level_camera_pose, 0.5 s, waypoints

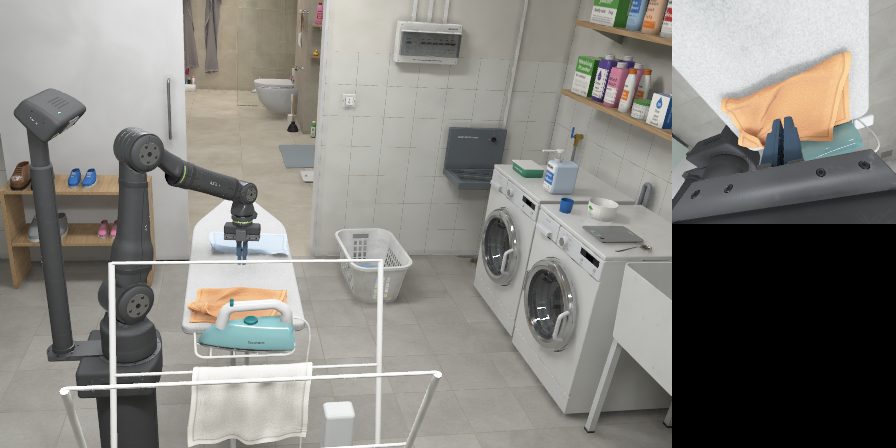R -239 912 1779, 1 99 -14, 100 -1 2, 4. Camera 1928, 3 39 92, 100 -7 0
R440728695501599486600499502004

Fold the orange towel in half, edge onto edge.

R453746670504597475599499512000
